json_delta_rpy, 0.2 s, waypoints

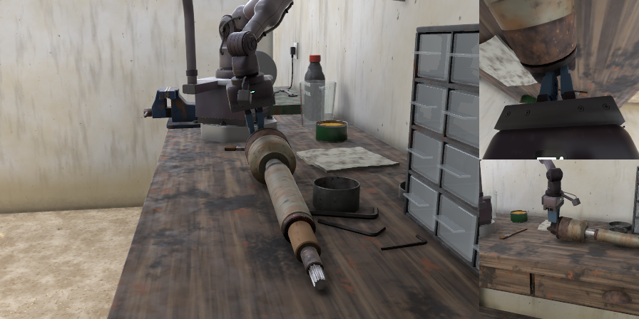R 218 -359 978, 9 15 -98, -86 -48 -16, 9. Camera 626 -1290 1169, -42 87 -25, 90 43 -2

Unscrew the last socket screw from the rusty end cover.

{"arm": {"position": {"x": -1.6, "y": -2.1, "z": -0.7}, "rotation": {"roll": -1.5, "pitch": 2.5, "yaw": 0.5}, "grip": 0.00}}
